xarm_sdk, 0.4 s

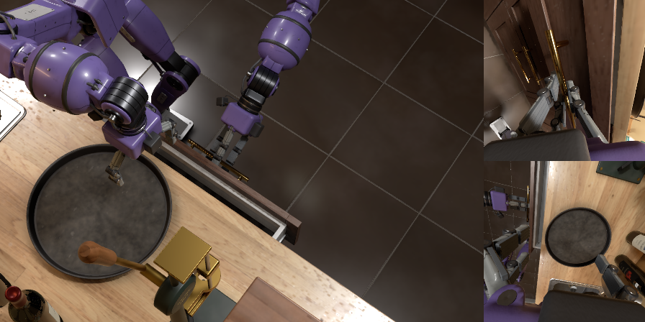R 485 -435 430, 0 0 -100, 0 -100 0, 128. L 503 -204 33, 0 -82 -57, 0 -57 82, 11. Camera 1054 -866 1887, -24 34 -91, 81 59 1
right.set_servo_cartesian([485.3, -435.5, 430.4, -179.9, 0.0, -0.1])
right.set_gripper_position(850)
left.set_servo_cartesian([503.1, -204.1, 33.3, 124.8, 0.1, -0.2])
left.set_gripper_position(70)

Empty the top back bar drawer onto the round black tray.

right.set_servo_cartesian([484.9, -434.0, 431.2, -180.0, 0.0, -0.1])
left.set_servo_cartesian([502.4, -111.2, 33.4, 125.0, 0.1, 0.1])
left.set_gripper_position(0)
